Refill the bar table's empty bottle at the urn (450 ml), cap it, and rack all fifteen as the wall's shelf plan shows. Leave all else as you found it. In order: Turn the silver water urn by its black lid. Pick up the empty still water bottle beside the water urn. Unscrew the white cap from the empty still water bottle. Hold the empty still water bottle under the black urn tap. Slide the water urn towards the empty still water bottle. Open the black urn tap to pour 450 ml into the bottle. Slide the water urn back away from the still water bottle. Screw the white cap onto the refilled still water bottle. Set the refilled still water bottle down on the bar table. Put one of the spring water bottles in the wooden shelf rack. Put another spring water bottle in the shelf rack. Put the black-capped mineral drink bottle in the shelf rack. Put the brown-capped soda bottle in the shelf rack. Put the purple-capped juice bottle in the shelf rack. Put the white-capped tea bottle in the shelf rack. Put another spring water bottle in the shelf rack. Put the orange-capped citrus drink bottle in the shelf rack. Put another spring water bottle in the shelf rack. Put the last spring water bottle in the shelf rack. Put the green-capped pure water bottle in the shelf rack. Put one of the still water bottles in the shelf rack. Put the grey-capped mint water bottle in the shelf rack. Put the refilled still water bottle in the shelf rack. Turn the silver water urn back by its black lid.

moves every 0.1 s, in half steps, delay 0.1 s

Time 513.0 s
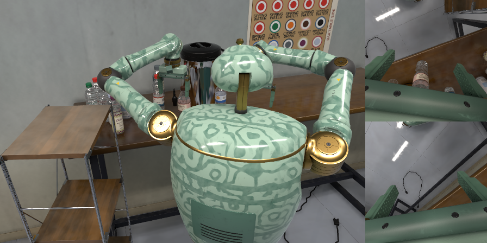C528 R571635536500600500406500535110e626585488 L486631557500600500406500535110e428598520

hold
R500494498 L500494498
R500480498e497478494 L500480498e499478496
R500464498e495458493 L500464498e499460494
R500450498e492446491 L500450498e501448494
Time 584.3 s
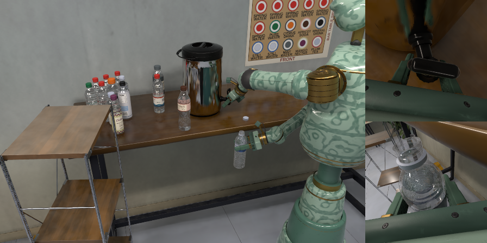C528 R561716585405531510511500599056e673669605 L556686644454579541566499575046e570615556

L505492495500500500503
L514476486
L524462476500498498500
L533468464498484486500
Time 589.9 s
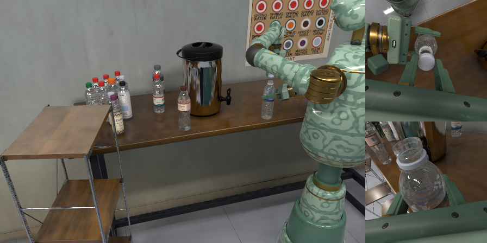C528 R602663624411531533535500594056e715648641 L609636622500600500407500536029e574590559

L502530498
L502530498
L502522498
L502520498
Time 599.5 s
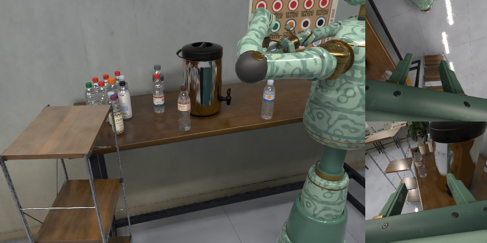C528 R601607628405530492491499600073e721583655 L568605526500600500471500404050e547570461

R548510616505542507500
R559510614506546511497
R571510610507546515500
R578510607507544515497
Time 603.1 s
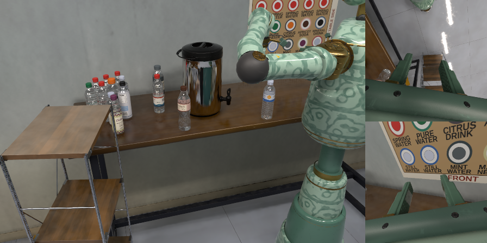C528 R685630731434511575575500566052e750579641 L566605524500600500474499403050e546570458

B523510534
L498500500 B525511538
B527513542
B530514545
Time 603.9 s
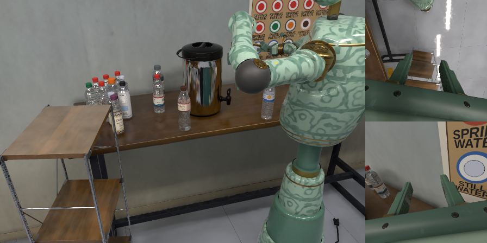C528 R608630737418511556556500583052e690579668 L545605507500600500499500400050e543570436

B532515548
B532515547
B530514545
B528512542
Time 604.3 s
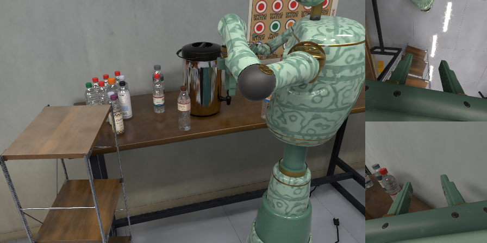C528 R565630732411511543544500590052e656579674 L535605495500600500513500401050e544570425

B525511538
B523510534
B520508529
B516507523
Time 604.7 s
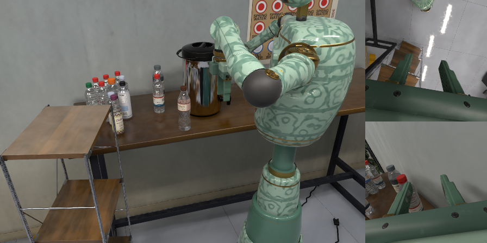C528 R533630724406511533534500594052e632579677 L529605485500600500524500403050e546570417

B512505517
B507503511
B503502506
hold
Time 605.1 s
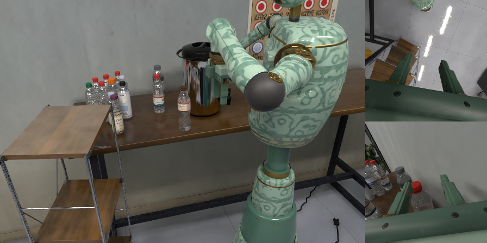C528 R520630720405511529529500596052e624579677 L527605481500600500528500404050e546570415

hold
hold
hold
R489506486497510492500
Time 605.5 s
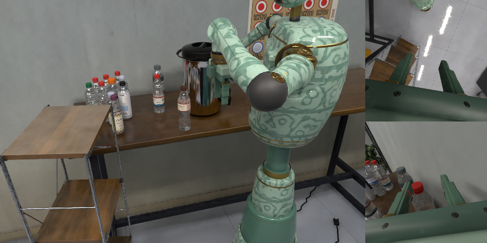C528 R520630719405511529529500596052e623579677 L528605480500600500529500404050e546570414

R481514471494520487500
R480516463493522483500
R482514464493520485500
R489510480496512488500
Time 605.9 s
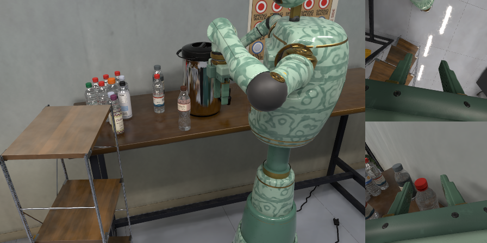C528 R517633713411521540541500591052e622579677 L528605480500600499529499404050e546570414

hold
hold
hold
R502498500
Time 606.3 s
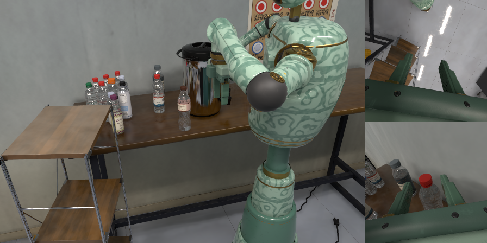C528 R516634712413525543544500590052e622579677 L527605481500600499529499404050e546570414

hold
R492506501
R477518508
R462526512500500500497
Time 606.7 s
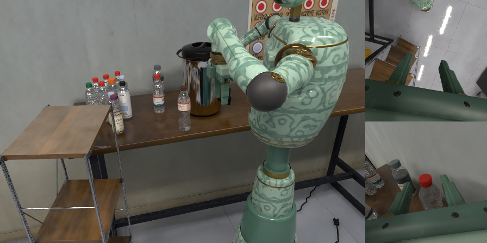C528 R515634712413525543544500590052e622580677 L528605480500600500529500404050e546570414

R450528516
R452524518
R460518517
R474510512
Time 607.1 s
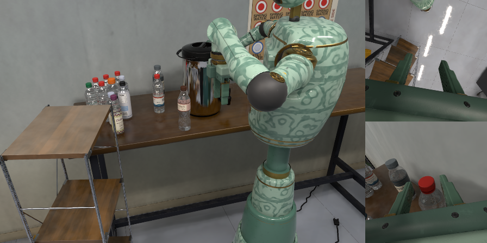C528 R506640715413525543544500590049e614588677 L527605480500600500529500404050e546570414

hold
hold
hold
R500500500500500500471
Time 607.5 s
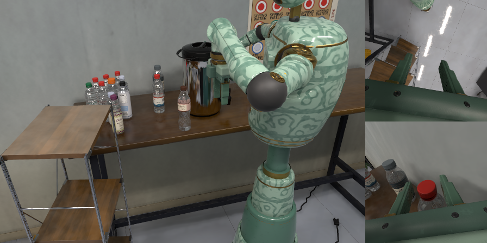C528 R502641717413525543544500590049e610591677 L528605480500600500529500404050e546570414

hold
hold
hold
hold
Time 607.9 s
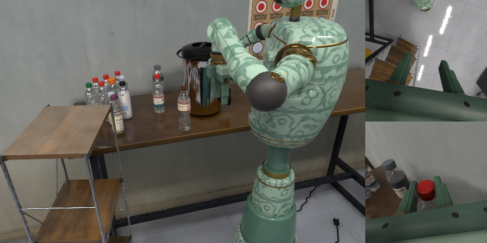C528 R502641717413525543544500590030e610591677 L527605480500600500529500404050e546570414

hold
R504470497500496500500
R507438493500494500500
R514402488500488502500
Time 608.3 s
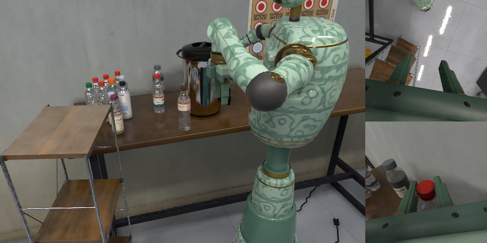C528 R502640717413525542543500590029e611590677 L527605481500600499529499404050e546570414

R521380478500482502500
R523370480500480502500
R522370486500484502500
R516374497
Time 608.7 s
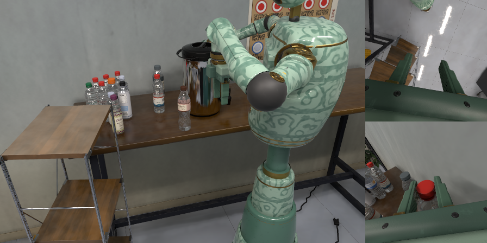C528 R507614713408525531532500595029e624575677 L528605480500600499529499404050e546570414

R511378504
R506376511500506500500
R503368520500514502500
R496372525502516502500
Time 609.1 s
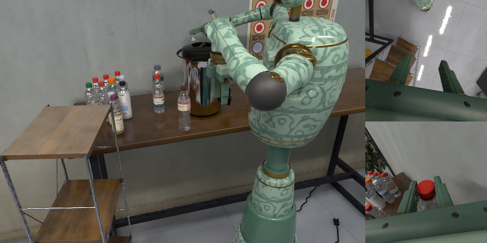C528 R509589715409525532533500594029e625554672 L527605481500600499529499404050e546570414

R493384532502518502500
R483414533502518502500e457432473
R471448535502516502500e449462486
R476476526e461484494
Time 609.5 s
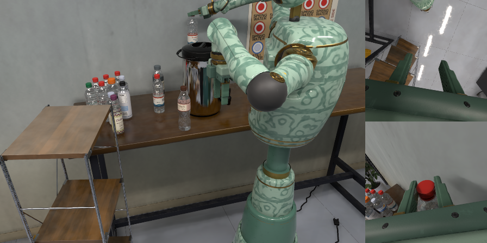C528 R506569721413525543544500590029e616538667 L528605480500600499529499404050e546570414

R492488512500504500500e484496499
Re500500500
hold
hold
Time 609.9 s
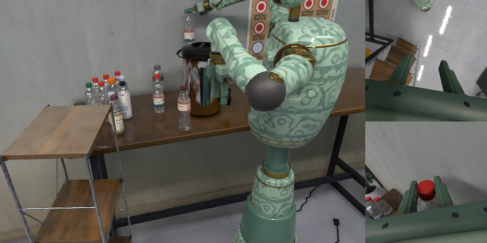C528 R504567724414525545547500588029e614537666 L527605481500600499529499404050e546570414

hold
hold
R500498500
B501501501
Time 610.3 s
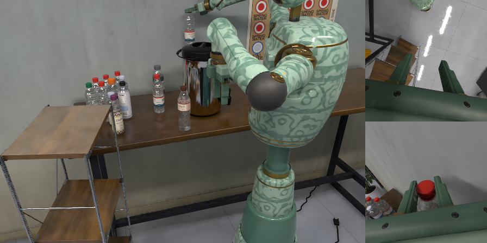C528 R504567724414525545547500588029e614538666 L527605481500600499529499404050e546570414

B503503503
B506507507
B510512512
B514517517
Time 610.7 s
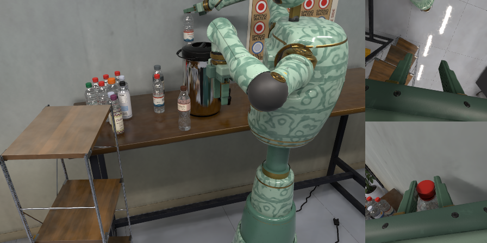C528 R501567722414525545546500589029e611538665 L527605479500600499530499405050e546570412

B518521521
B521525525
B524529528
B526532531
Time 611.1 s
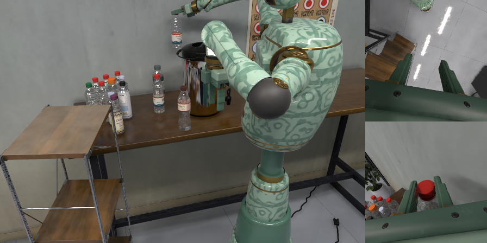C528 R478567706411525538540500592029e589538656 L521605465500600499536499407050e545570398

B528534533
B529536535
B530538537
R501496496500500502500 B531539538
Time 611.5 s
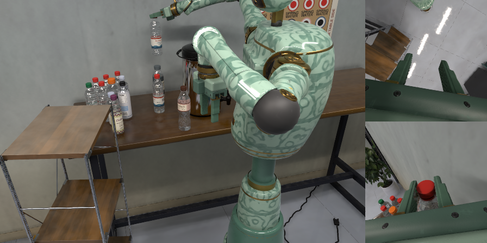C528 R447567680408525529530500595029e562538641 L514605445500600499546499411050e545570380

B532538537
R504496497 B531538537
B530538536
B529536534
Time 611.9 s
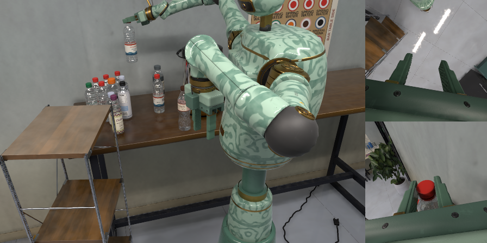C528 R416567647405524519520500598029e535538622 L509605421500600500555499417050e547570361

B528533532
B525531530
B522528527
B520524524
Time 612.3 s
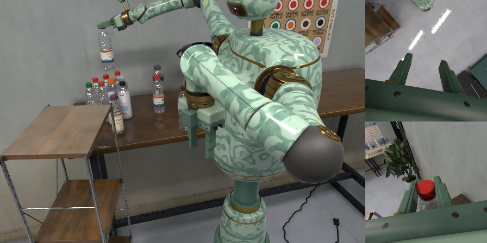C528 R393567617404524510510500599029e515538604 L507605401500600500563500422050e550570345

B517520520
R505496503 B513515515
B509511511
B506506506
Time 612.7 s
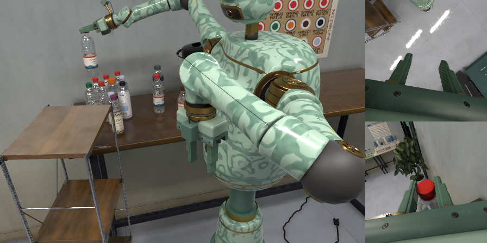C528 R381567599403524505505500600029e505538594 L506605389500600500567500426050e553570337

hold
hold
hold
hold
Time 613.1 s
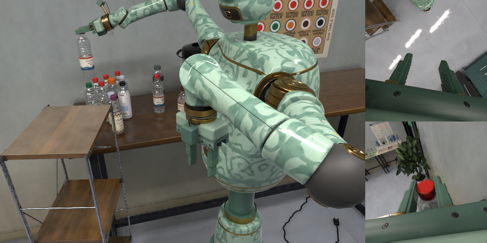C528 R380567597403524504504500600029e504538594 L507605388500600500567499426050e552570337

hold
hold
hold
hold
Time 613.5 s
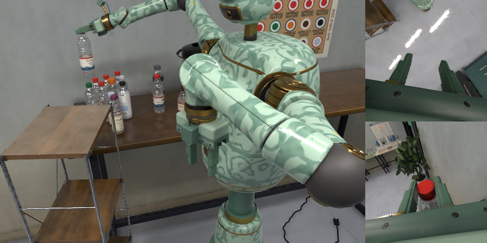C528 R380567597403524504504500600029e504538594 L507605388500600500567499426050e552570337

hold
hold
hold
R518514485500498500500
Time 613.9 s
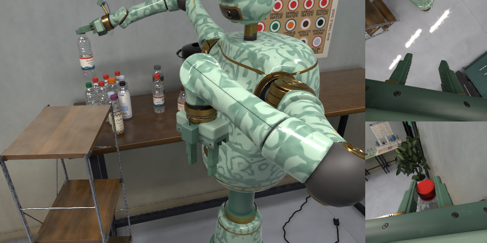C528 R380567597403524504504500600029e504538594 L507605388500600500567499426050e552570337

R538536469500496500500
R555556454500494500500
R564566445500490500500
R570574436498490500500
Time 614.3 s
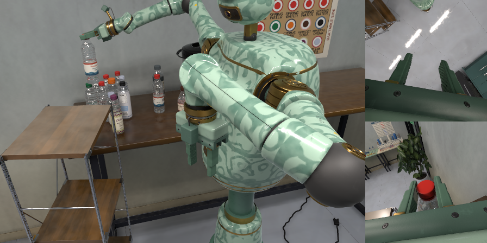C528 R389576591403524501501500600029e513546601 L507605388500600500567499426050e552570337

R572576431498490500500
R572578431500488500500
R572578431500488500500
R574578433500490500500
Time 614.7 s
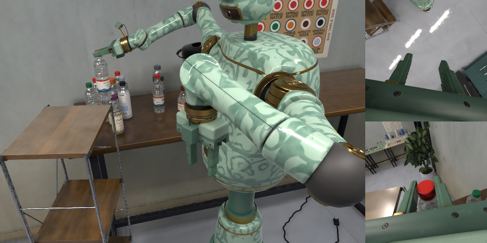C528 R404593578403524494494500600029e521557606 L507605388500600500567500426050e552570337

R574580433500490500500
R574580435500490500500
R574580435500490500500
R572580435500490500500
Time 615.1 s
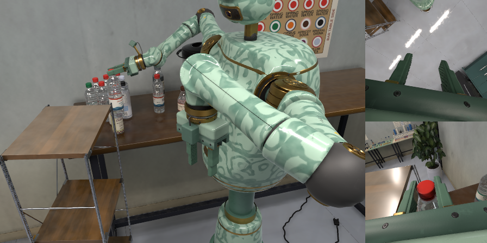C528 R417608566404524488488500599029e524561608 L507605388500600500567500426050e552570337

R568580436500490498500
R561586437500492498500
R549590439500494500500
R533596442
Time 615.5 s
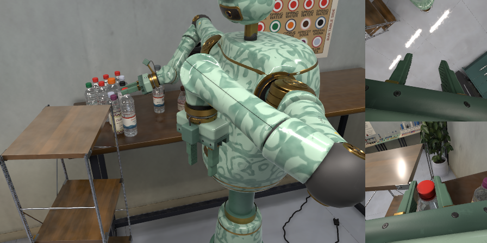C528 R432628551405524482481500598029e515573608 L507605388500600500567500426050e552570337

R519600446
R506606448
R497606448502504500500
R492598442502512500500
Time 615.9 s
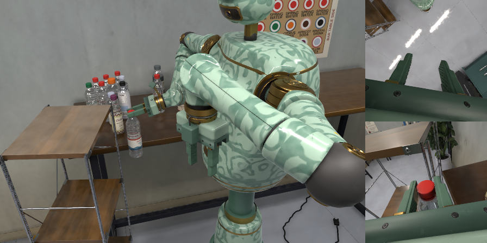C528 R435650540405523482481500598029e501594602 L507605388500600500567499426050e552570337

R489586435500522498500
R486566425500534500500
R485546421500542500500e463624397
R489530431500538500500
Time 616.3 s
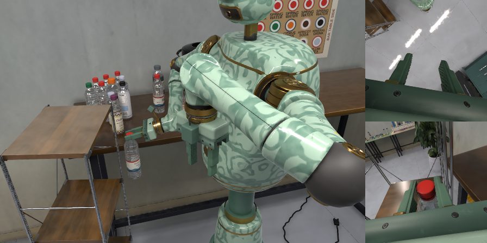C528 R432668526403523500500500600029e491621584 L507605388500600499567499426050e552570337

R493518448500530500500
R498508474500516498500
hold
R500496502500500500500
